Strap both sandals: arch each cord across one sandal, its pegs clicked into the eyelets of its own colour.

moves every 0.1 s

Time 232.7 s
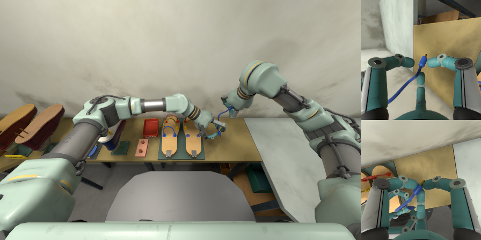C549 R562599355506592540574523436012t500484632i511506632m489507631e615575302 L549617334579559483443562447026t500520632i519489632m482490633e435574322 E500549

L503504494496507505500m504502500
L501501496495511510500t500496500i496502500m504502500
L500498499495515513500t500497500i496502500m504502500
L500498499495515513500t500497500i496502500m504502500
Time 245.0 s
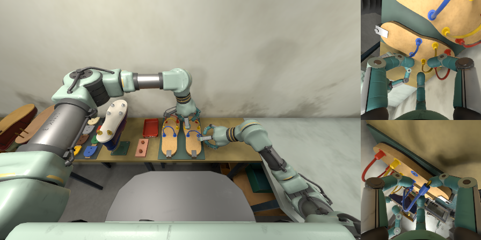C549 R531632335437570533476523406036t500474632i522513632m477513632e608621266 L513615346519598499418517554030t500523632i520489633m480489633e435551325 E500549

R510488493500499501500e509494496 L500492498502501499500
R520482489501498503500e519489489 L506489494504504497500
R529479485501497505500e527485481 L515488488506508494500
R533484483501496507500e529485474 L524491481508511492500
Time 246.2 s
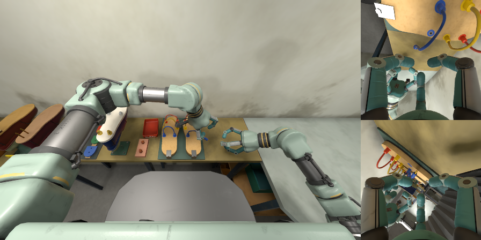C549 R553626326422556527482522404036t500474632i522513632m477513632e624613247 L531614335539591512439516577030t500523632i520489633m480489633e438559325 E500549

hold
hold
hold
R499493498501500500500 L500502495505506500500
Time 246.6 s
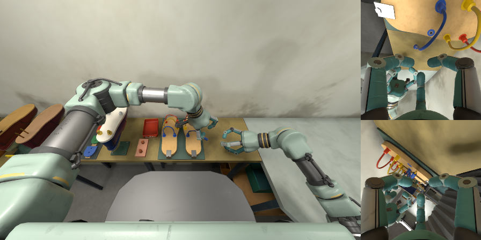C549 R553626325422556528482522404036t500474632i522513632m477513632e624613247 L531615335539591512439516577030t500523632i520489633m480489633e438559325 E500549

R500488498502500501500 L502504491510511500500
R501490497503500501500 L503506488514515500500
R502497496503501502500 L503506488515516500500
R503503496503501502500 L502507489515516500500
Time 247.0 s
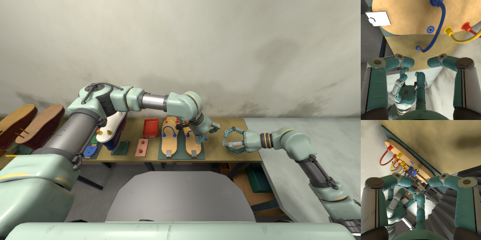C549 R553624325421554530481525405036t500474632i522513632m477513632e625612245 L533617332542589520455502589030t500523632i520489633m480489633e438562325 E500549

R503507496503501502500 L502508490515516500500
R503508496503500501500 L501510493515516500500
R503509496503500501500 L500512496514515500500
R502506497 L498516501509510500500
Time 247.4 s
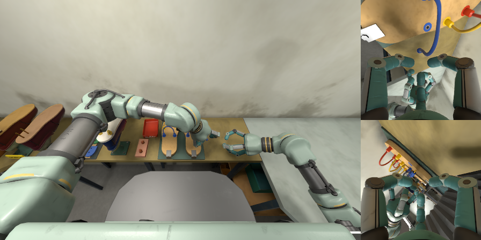C549 R555627324420551532480528406036t500474632i522513632m477513632e623615241 L533621330546585527473485595030t500523632i520489633m480489633e437568324 E500549

L497519505
L496521509501501500500
L497519509
L498513506
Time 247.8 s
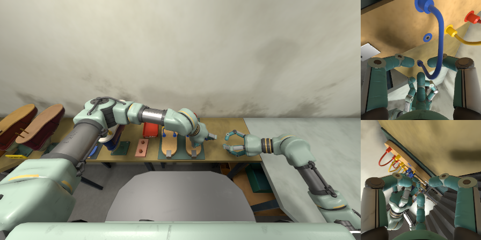C549 R555628324420551532480529406036t500474632i522513632m477513632e622616240 L533629333547584527475483595030t500523632i520489633m480489633e435574322 E500549

hold
L499500499
hold
hold
R496497501499500498500t500503500i497499500m503498500 L496485497498500499500
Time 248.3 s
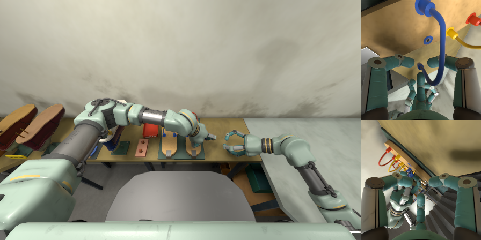C549 R555628324420551532480528406036t500474632i522513632m477513632e622616240 L533630334547584527475483595030t500523632i520489633m480489633e435575322 E500549

R492494503498500495500i498499499m502499499 L492472496496500497500
R486489505495500491500t500503500i498499500m502499500 L487460501494499497500
R482487506493500487500i499499500m501499500 L482458508494498497500
R480485508491500485500t500503498i496498498m504498498 L480463516496497498500
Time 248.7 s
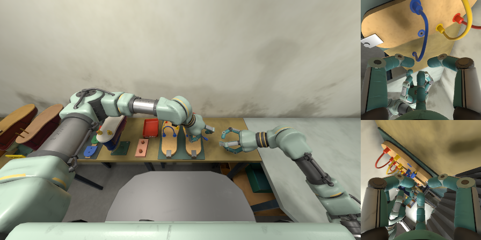C549 R550625326427562528484524404031t500477632i520511632m480512632e625612249 L528616335549584523473490596030t500523632i520489633m480489633e430566323 E500549

R479486509490500484500t500499500i499500500m501500500 L480472521498497499500
R479488509489500483500t500502499i497498499m503498499 L482481523500498500500
R478491508489500483500t500499502i501501502m499501502 L484487524501499500500
R478498508490500483500t500500501 L485493522502499500500
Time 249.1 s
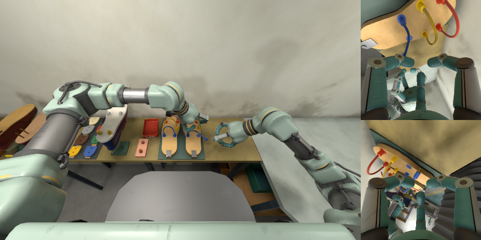C549 R543622329442580519488514402027t500478632i518511632m481511632e624603270 L522610344549584524470491595030t500523632i520489633m480489633e423560322 E500549

R477504508491500484500 L486497520
R480511507493500487500 L487498516501497501500
R484513504495500491500i501500500 L489498512500497501500
R491510501 L493498506
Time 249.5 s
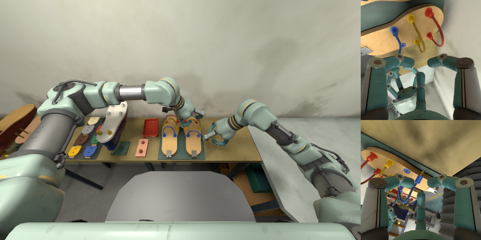C549 R537626331455589511490507401029t500478633i519511633m481512633e617599285 L518610349548584525468490594030t500523632i520489633m480489633e421559321 E500549

L496499501499499500500
R499500499
R499499499
hold
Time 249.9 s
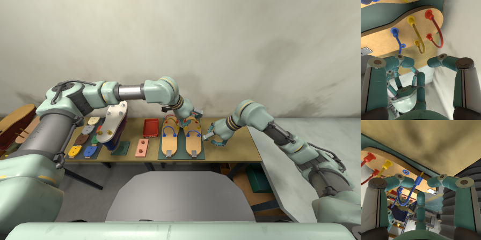C549 R537627331456589511490507401029t500478633i520511633m481512633e616600286 L517610350548584525467491594030t500523632i520489633m480489633e420559321 E500549

R498499499500500501500e496506499
R496504500501500507500
R494511500502499514500 L500498499
R494515501502499519500
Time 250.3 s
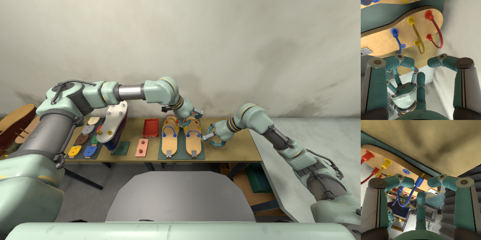C549 R535630331446583511490507401029t500478633i520511633m481512633e615605282 L517610350548584525467491594030t500523632i520489633m480489633e420559321 E500549

R495515501503499519500
R497509501502499513500
R498504500
hold
